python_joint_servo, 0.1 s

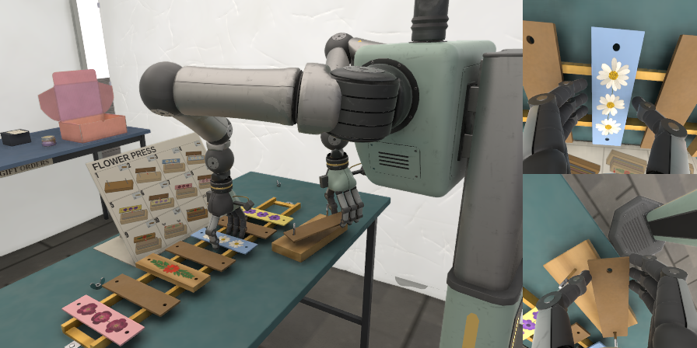R joints 104 14 -119 137 -65 -3 53, 279 -95 78, -7 -8 -99, -91 42 3, 53, tips 0 -36 145, 23 35 146, 0 35 146, -23 35 147. L joints 97 27 -121 100 -61 1 78, 512 140 32, 1 -2 -100, -11 99 -2, 66, tips 0 43 145, 23 -41 147, 0 -41 147, -23 -41 147. Torso joints 758. Base. Camera -225 821 554, 62 -71 -32, -76 -65 -3
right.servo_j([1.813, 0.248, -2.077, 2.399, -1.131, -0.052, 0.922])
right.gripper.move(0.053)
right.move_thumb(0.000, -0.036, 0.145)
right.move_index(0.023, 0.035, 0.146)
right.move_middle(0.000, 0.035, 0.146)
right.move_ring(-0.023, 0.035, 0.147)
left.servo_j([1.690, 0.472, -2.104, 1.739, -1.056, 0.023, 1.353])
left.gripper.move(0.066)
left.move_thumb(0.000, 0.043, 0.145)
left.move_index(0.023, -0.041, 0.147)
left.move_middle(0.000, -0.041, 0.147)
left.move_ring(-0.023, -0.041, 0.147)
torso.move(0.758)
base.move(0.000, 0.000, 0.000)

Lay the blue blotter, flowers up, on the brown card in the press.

right.servo_j([1.822, 0.255, -2.070, 2.406, -1.132, -0.042, 0.925])
right.gripper.move(0.038)
right.move_thumb(0.000, -0.021, 0.142)
right.move_index(0.023, 0.026, 0.145)
right.move_middle(0.000, 0.026, 0.145)
right.move_ring(-0.023, 0.027, 0.146)
left.move_thumb(0.000, 0.042, 0.145)
left.move_index(0.023, -0.042, 0.147)
left.move_middle(0.000, -0.042, 0.147)
left.move_ring(-0.023, -0.042, 0.147)
